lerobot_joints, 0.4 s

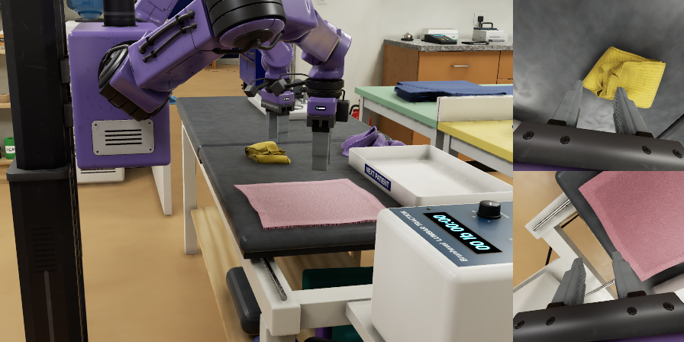R joints 141 55 45 126 -42 -89 108, 403 -214 141, 0 0 -100, 42 91 0, 39. L joints 153 3 -3 118 6 -38 23, 448 277 76, 3 1 -100, -25 97 1, 44. Torso joints 599. Base. Camera 38 -1263 439, 22 94 -28, 98 -22 1
{"right_j1.pos": 140.7, "right_j2.pos": 55.2, "right_j3.pos": 45.1, "right_j4.pos": 126.0, "right_j5.pos": -41.8, "right_j6.pos": -89.3, "right_j7.pos": 108.0, "right_grip.pos": 42, "left_j1.pos": 153.2, "left_j2.pos": 3.2, "left_j3.pos": -3.3, "left_j4.pos": 118.2, "left_j5.pos": 6.2, "left_j6.pos": -38.5, "left_j7.pos": 23.2, "left_grip.pos": 47, "t1.pos": 598.5, "forward.pos": 0.0, "left.pos": 0.0, "turn_left.pos": 0.0}

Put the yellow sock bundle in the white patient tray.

{"right_j1.pos": 140.7, "right_j2.pos": 55.2, "right_j3.pos": 45.1, "right_j4.pos": 126.0, "right_j5.pos": -41.8, "right_j6.pos": -89.3, "right_j7.pos": 108.0, "right_grip.pos": 42, "left_j1.pos": 152.5, "left_j2.pos": -5.3, "left_j3.pos": -2.3, "left_j4.pos": 116.4, "left_j5.pos": 5.8, "left_j6.pos": -44.7, "left_j7.pos": 27.3, "left_grip.pos": 73, "t1.pos": 598.5, "forward.pos": 0.0, "left.pos": 0.0, "turn_left.pos": 0.0}
